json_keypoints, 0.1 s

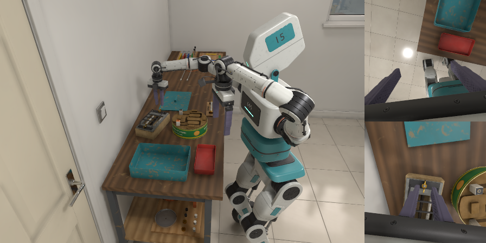R 520 -558 136, 0 0 -100, -81 59 0, 30. L 345 141 387, 0 0 -100, 0 -100 0, 128. Base. Camera 698 1046 1025, -17 -82 -54, -97 22 -3
{"right": {"points": [520.5, -557.8, 255.6, 540.3, -572.7, 135.6, 500.3, -543.4, 135.6]}, "left": {"points": [345.2, 141.1, 507.3, 345.2, 67.1, 387.3, 345.3, 215.1, 387.2]}, "base": [0.0, 0.0, 0.000]}

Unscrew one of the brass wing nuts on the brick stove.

{"right": {"points": [523.8, -556.6, 235.6, 544.4, -570.6, 115.6, 503.9, -541.9, 115.6]}, "left": {"points": [345.5, 141.0, 507.2, 345.5, 66.9, 387.2, 345.6, 214.9, 387.1]}, "base": [-0.2, 0.0, 0.000]}
